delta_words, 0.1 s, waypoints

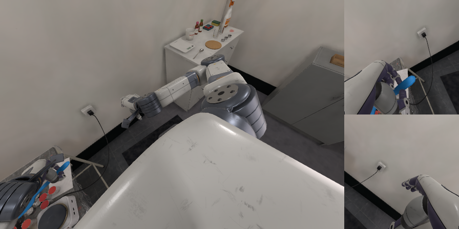R -205 490 323, -20 97 15, -77 -25 58, 96, tips 15 -12 123, 21 106 124, 4 106 125, -13 107 122, -28 104 102. L -437 504 47, 0 100 0, 80 0 -60, 4, tips 18 -33 106, 18 -59 108, 6 -45 63, -10 -43 56, -22 -42 51. Base. Camera 764, 0 85 53, 100 0 0

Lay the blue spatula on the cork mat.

R right 0 tipaway 0t500500500i500500500r500500500 L right 1 up 1 tipaway 0 close 4t500490493i502511494m500500500r501501500l500500500 B493443487
